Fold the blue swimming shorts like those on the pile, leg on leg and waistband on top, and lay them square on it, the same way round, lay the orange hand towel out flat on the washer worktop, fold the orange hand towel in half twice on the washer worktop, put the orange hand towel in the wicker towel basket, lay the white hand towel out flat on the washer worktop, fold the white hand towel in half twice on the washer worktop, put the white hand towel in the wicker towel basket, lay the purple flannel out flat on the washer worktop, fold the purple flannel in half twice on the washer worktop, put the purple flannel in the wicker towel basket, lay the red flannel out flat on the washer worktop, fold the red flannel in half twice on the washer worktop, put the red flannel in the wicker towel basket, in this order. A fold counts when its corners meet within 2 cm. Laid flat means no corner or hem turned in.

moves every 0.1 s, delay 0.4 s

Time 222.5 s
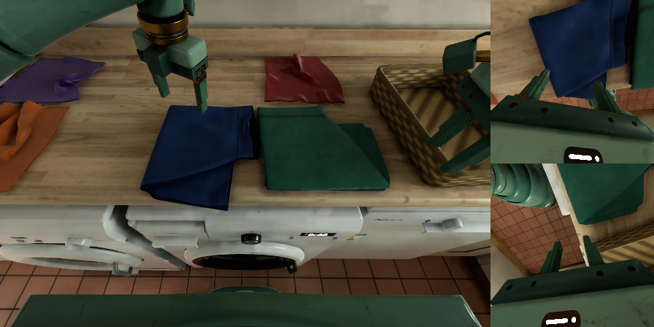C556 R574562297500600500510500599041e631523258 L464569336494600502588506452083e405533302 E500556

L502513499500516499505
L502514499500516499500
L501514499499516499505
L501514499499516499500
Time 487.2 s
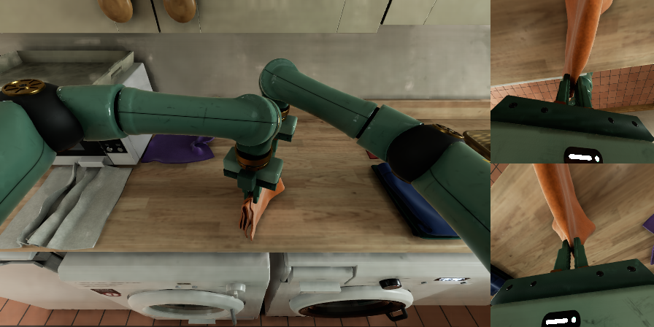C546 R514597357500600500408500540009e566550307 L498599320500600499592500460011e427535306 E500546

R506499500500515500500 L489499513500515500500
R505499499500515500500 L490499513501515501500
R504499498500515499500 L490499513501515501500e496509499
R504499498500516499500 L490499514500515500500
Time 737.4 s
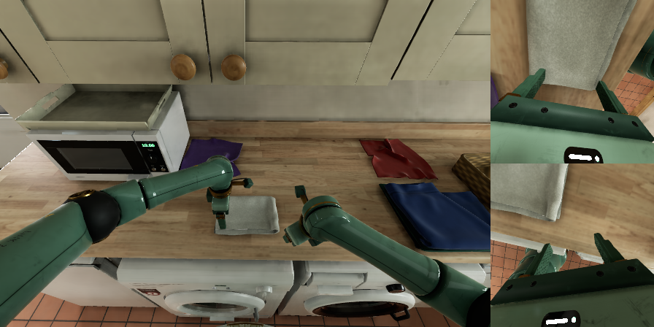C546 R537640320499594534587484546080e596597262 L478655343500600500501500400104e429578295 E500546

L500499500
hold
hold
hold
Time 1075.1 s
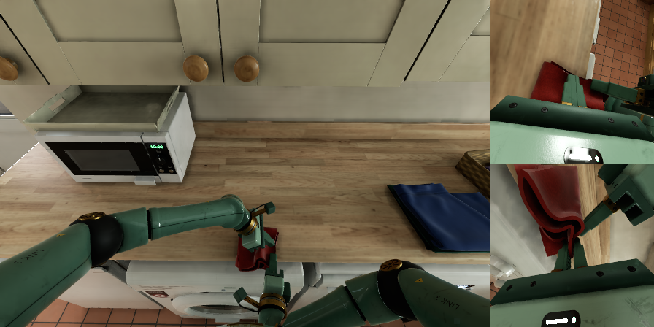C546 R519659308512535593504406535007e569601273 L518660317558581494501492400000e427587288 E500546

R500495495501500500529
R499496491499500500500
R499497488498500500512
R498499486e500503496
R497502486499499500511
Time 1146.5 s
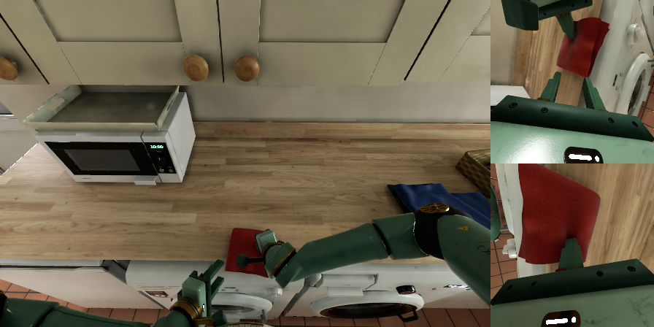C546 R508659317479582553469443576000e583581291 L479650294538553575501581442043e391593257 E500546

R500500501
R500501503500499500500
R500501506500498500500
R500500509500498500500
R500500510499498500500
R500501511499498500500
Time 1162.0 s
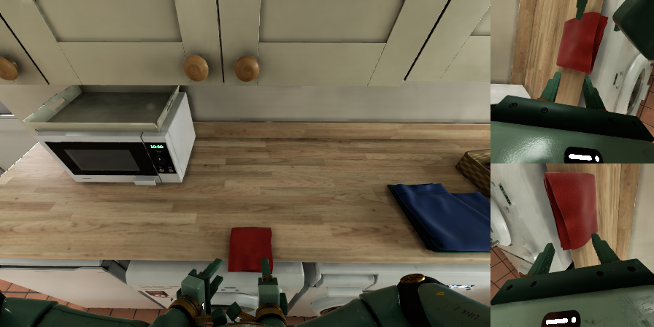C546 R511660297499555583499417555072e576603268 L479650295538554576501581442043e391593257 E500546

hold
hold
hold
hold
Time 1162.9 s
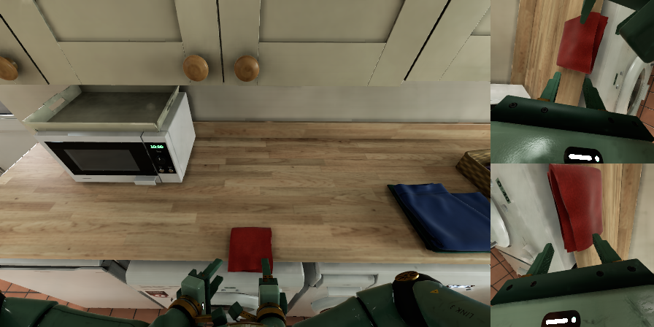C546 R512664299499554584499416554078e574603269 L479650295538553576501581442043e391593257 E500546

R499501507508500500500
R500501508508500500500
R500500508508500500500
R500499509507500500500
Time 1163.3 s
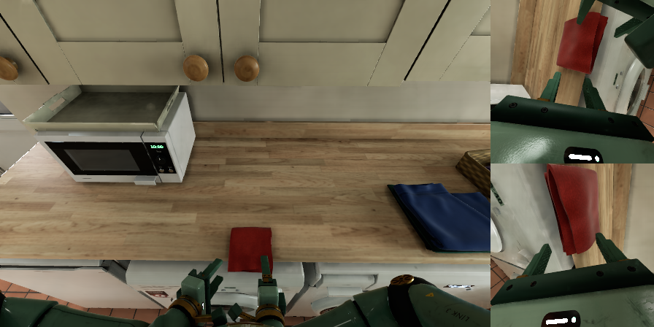C546 R511664301499545589500411545086e572604267 L479650295538554576501581442043e391593257 E500546

R500499511505500500503
R500499512
R500498512501499500493
R500496509499500500500
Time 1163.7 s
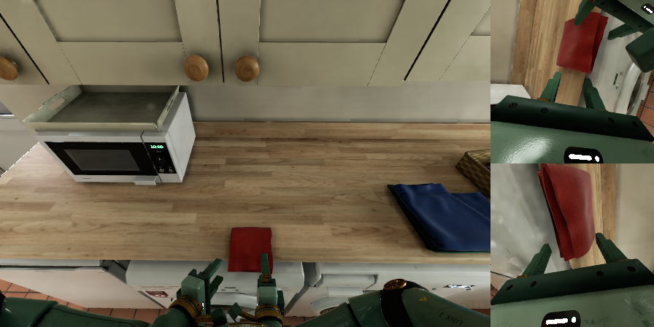C546 R511665304499534594500406534086e569605266 L479650295538554576501581442043e391593257 E500546

R500495505496500500488e504494511
R500494502493500500500
R501494501492500500490
R501495500492500500500
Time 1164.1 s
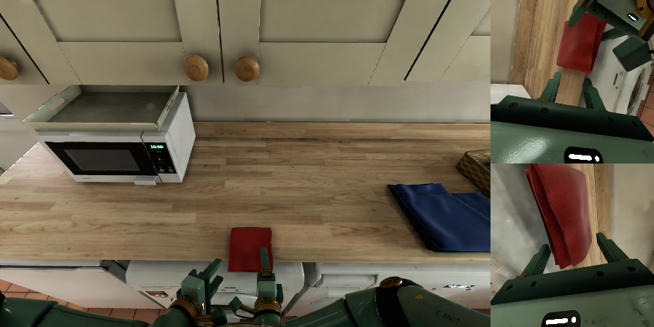C546 R511664309498531595500405531082e568604268 L479650295538554576501581442043e391593257 E500546

R500495499492500500490
R500495498491500500500
R500494497491500500491
R500494497493500500500
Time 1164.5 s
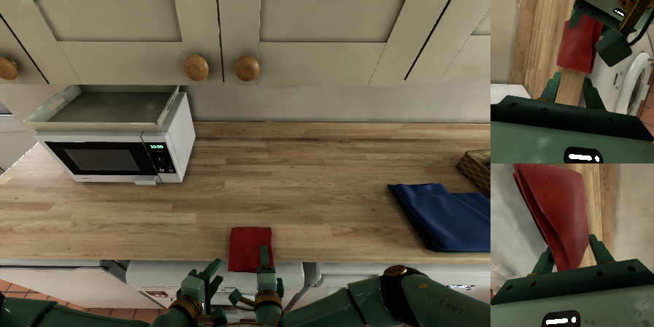C546 R511661310498540592500408540062e572601272 L479650295538553576501581442043e391593257 E500546

R500495497494500500495
R500496497495500500500
R500497498497500500500
hold
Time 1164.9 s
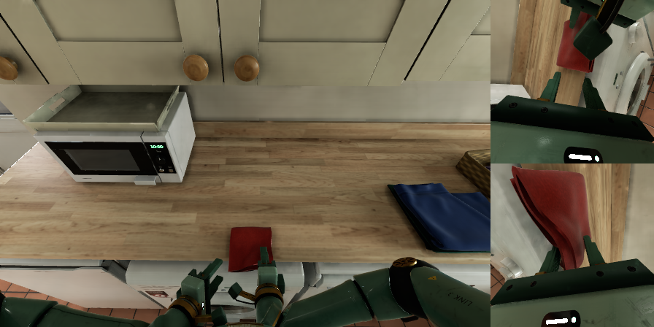C546 R511659309498552586499414552043e575599275 L479650295538553576501581442043e391593257 E500546

hold
hold
R500499498
hold
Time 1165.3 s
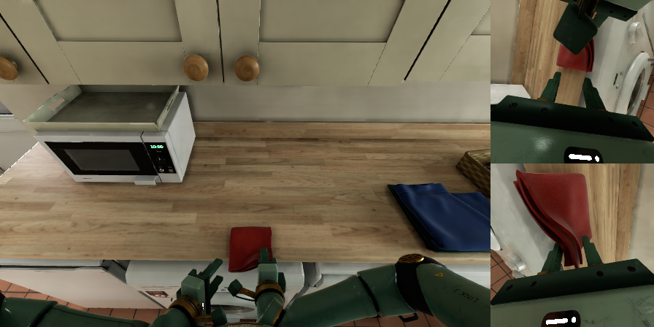C546 R511658308498557582499418557038e576598275 L479650295538553576501581442043e391593257 E500546

R501498497
R501497497
R500497497
R499498497
hold
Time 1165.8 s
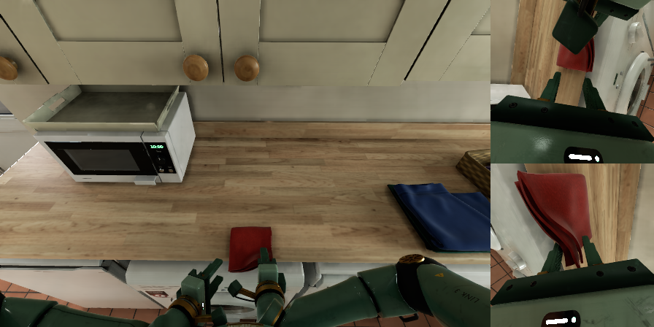C546 R511657308498557582499418557038e577599275 L479650295538553576501581442043e391593257 E500546

R500499498
hold
hold
hold
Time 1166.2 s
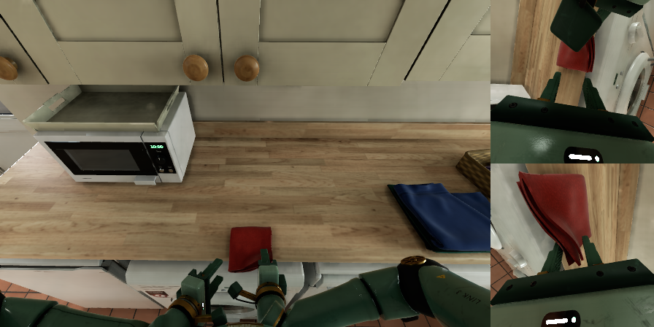C546 R511657306498557582499418557038e577599274 L479650295538553576501581442043e391593257 E500546

R500500500501500500500
R500500500503500500500
R500500500505500500500
R500501500505500500500
R500502500506500500500e495502499
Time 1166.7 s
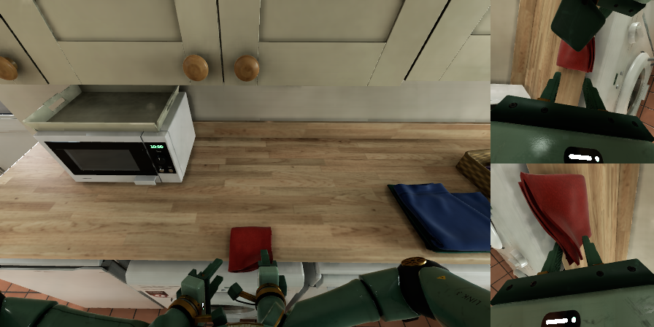C546 R511656306498557582499418557038e577599274 L479650295538553576501581442043e391593257 E500546

R500502500506500500500
R499501500505500500500
R500501499504500500500
R500501500503500500500
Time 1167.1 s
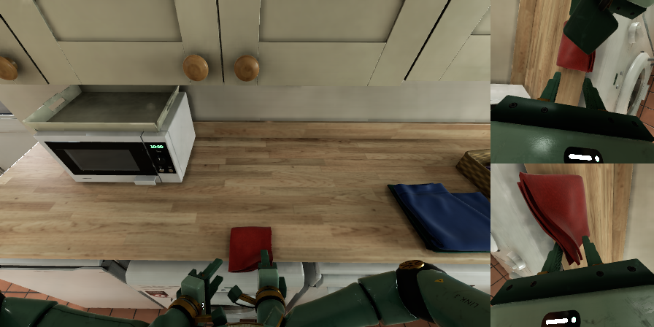C546 R511657306498552586499414552038e576600273 L479650295538554576501581442043e391593257 E500546

R500501500502500500500
hold
hold
hold
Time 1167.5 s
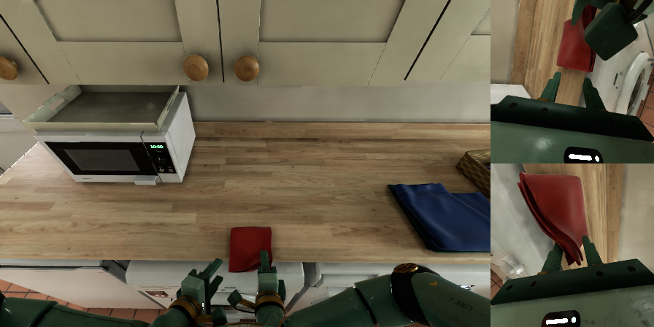C546 R511658306498545590500410545038e574601272 L479650295538554576501581442043e391593257 E500546

R501500499
R501500498
R500500497
R500499497
R500499497
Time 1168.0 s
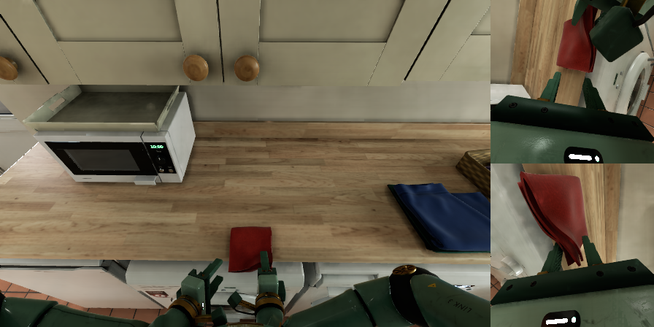C546 R511658306498543590500410543038e574602271 L479650295538553576501581442043e391593257 E500546

R500499498
R500499498
hold
hold
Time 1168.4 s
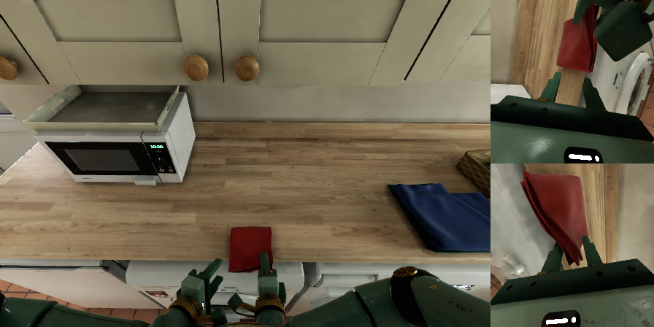C546 R511658305498544590500410544038e574602270 L479650295538553576501581442043e391593257 E500546

hold
R500500500502500500500
R500500499504500500500
R500500498505500500500
R500500498506500500497
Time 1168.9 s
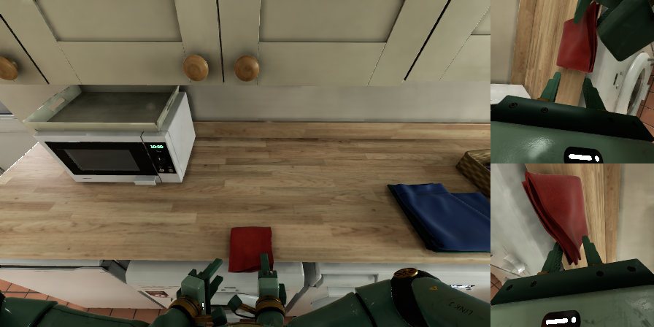C546 R511658305498543590500410543038e574602270 L479650295538553576501581442043e391593257 E500546

R500500499506500500497
R500500499505500500497
R499501498504500500500
R500502498504500500495
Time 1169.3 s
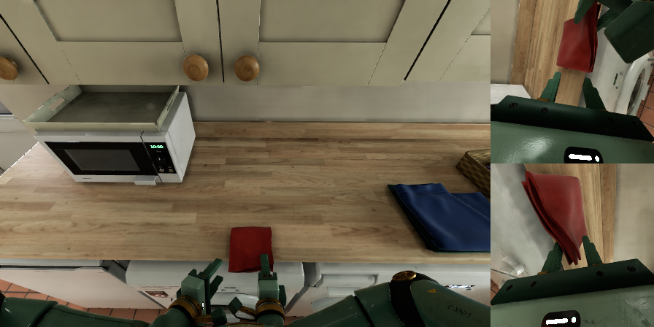C546 R511658304498538592500408538038e573604268 L479650295538554576501581442043e391593257 E500546

R500502499
R500503499500500500493
R500503499
R500503499500500500495
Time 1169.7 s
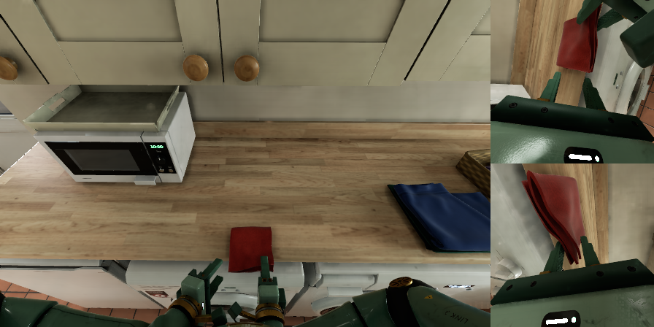C546 R511658304498531595500405531027e571605266 L479650295538554576501581442043e391593257 E500546

R500503499
R500503499500500500492
R500502499
R500502499
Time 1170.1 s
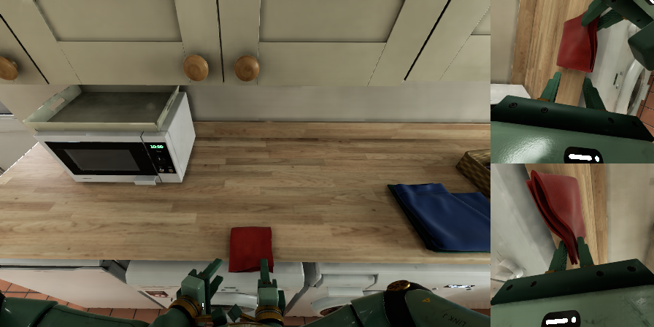C546 R511660303499530595500405530016e571605265 L479650295538554576501581442043e391593257 E500546

R500501499
R500500499500500500497
R500500500500500500495
R500500500
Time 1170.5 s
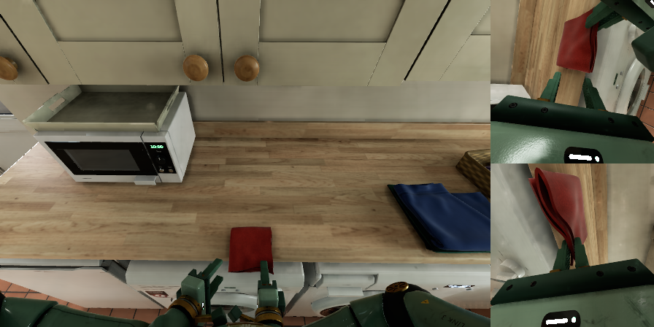C546 R511661303499530595500405530010e570606265 L479650295538554576501581442043e391593257 E500546

hold
hold
hold
hold
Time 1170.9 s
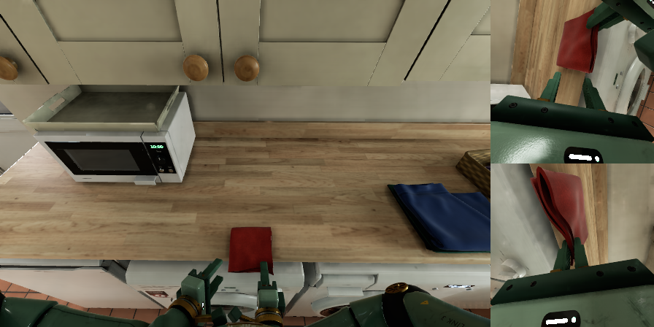C546 R511661303499530595500405530009e570606265 L479650295538553576501581442043e391593257 E500546

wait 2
R500495501498500500500
R500490502495500500500e507494509
R501485504493500500500e511491513
R501482505492500500500e512490513
R500481507491500500500
R500481508491500500500
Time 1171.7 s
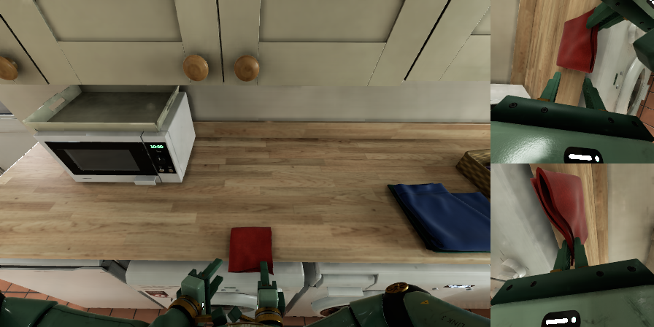C546 R511660303499531595500405531009e571605265 L479650295538553576501581442043e391593257 E500546

R500482509492500500500
R500482511492500500500
R500482512492500500500
R501483512492500500500
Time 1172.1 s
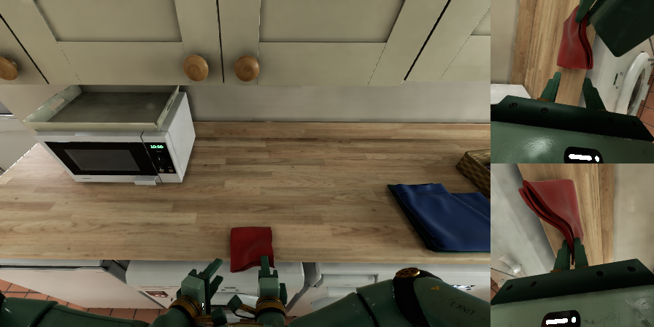C546 R511652306498544590500410544009e577600272 L479650295538553576501581442043e391593257 E500546

R500484513492500500500e505488513
R500485514492501500500e503488514
R500485514492501500500
R500485515492500500500
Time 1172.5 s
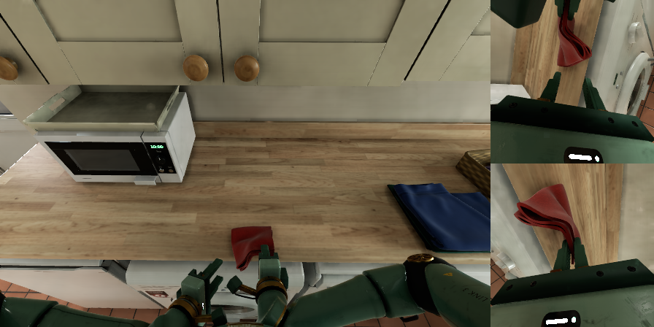C546 R511644310498554584500416554009e581596277 L479650295538553576501581442043e391593257 E500546

R500485516492500500500
R500486516493500500500
R500487517493500500500
R500488518492500500500
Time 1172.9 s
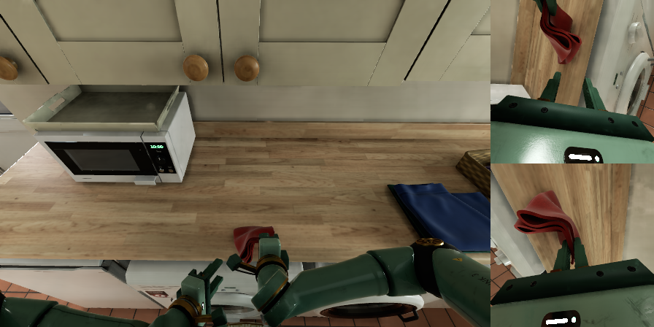C546 R511638316499563578500422563009e582591282 L479650295538553576501581442043e391593257 E500546

R501489518493500500500e501485513
R501490518494500500500e500485512
R500491519495500500500e499486511
R500491520495500500500
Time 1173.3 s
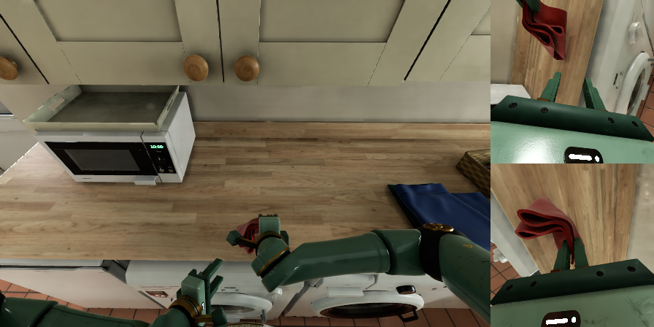C546 R511632323498571571499429571009e583586287 L479650295538553576501581442043e391593257 E500546

R500492521495500500500
R500492521495500500500
R500494521495500501500
R500496521496500501500
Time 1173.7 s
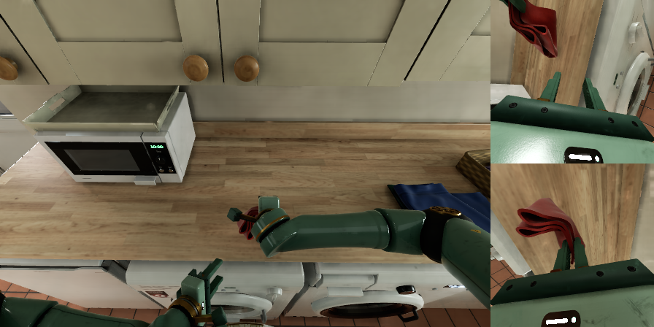C546 R511628331499576565499435576009e582580292 L479650295538553576501581442043e391593257 E500546

R500498521497500500500
R500499521
R500501519
R500502516
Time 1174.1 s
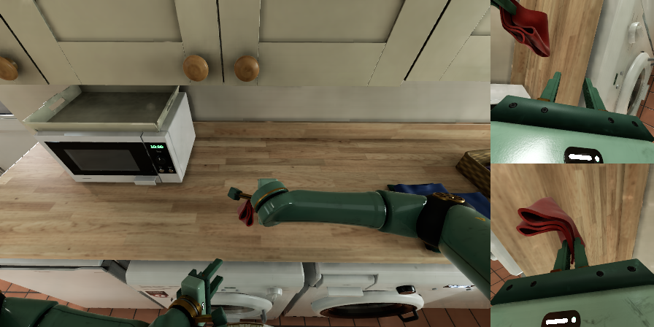C546 R511625341499581559499441581009e581575295 L479650295538554576501581442043e391593257 E500546

R500501512
R500501508
R500500504
hold
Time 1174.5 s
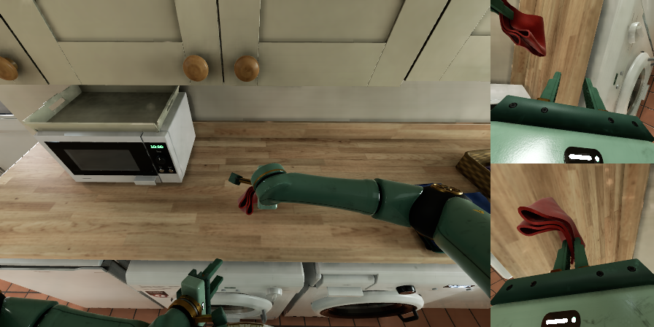C546 R511626350499582558499442582009e579574297 L479650295538554576501581442043e391593257 E500546

hold
hold
hold
hold
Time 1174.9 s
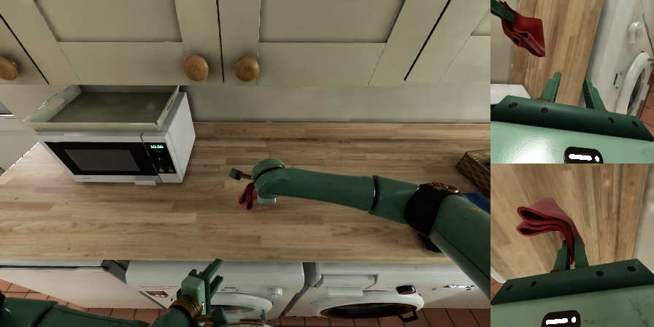C546 R510626353499582558499442582009e578573297 L479650295538554576501581442043e391593257 E500546

hold
hold
hold
hold
